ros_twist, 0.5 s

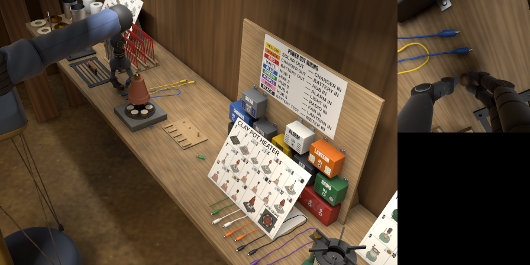R 770 241 30, 0 0 -100, -85 52 -1, 14, tips 0 -19 177, 15 18 178, -15 16 178. Base. Camera -126 -1748 1439, 45 63 -63, 82 -57 1

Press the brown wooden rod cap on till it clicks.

twist: {linear: {x: 0.001, y: 0.001, z: 0.009}, angular: {x: 0.00, y: 0.00, z: 0.00}}
gripper: {position: 0.000}
thumb: {thumb_x: 0.000, thumb_y: 0.020, thumb_z: -0.011}
index: {index_x: 0.000, index_y: -0.018, index_z: -0.009}
middle: {middle_x: 0.000, middle_y: -0.017, middle_z: -0.007}
cmd_vel: {linear: {x: 0.000, y: 0.000}, angular: {z: 0.000}}
